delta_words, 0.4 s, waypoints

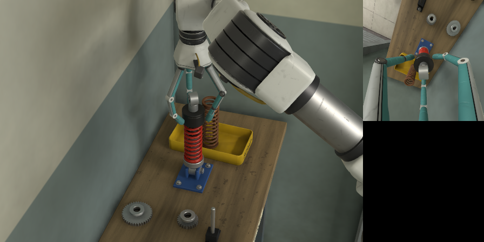R 15 865 1120, 0 100 0, -93 0 37, 59, tips 0 -36 199, 31 17 199, -31 19 199. Base. Camera 1068, -1 62 78, 100 1 0

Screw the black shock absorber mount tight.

R right 0 ccw 59 open 2t500500500i500500500m500500500 B500500500
